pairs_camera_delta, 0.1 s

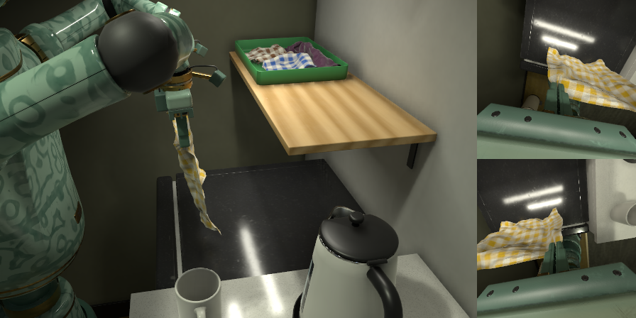R -115 -40 850, 6 86 50, 21 48 -85, 2. L -159 -131 1021, 7 87 49, 21 47 -86, 2. Base. Camera 679, -1 -87 -48

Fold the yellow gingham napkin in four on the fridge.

R: position x=-22 y=+13 z=-3 rotation rx=-0.1 ry=-0.2 rz=+0.4 grip=-2 | L: position x=-24 y=+20 z=+8 rotation rx=+0.0 ry=-0.3 rz=+0.3 grip=-1 | base forward=+0 left=+0 turn_left=+0.0
